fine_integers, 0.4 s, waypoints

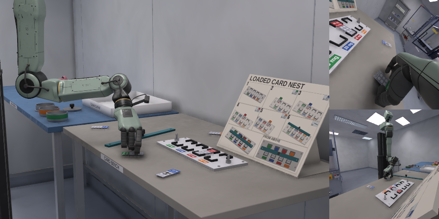R 381 -250 857, 0 -2 -100, -1 -100 2, 28, tips 22 23 129, 22 89 131, 8 52 89, -13 49 80. Base. Camera 46 -1860 1326, 26 95 -19, 96 -27 -1
38148,-25035,85742,31188,-220,13,2841,2218,2317,12909,2208,8910,13063,815,5226,8947,-1322,4850,7985,0,0,0

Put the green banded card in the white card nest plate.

38157,-25045,84744,31184,-222,37,2863,2217,2332,12896,2196,8832,13053,816,5227,8958,-1321,4850,7997,2,0,0
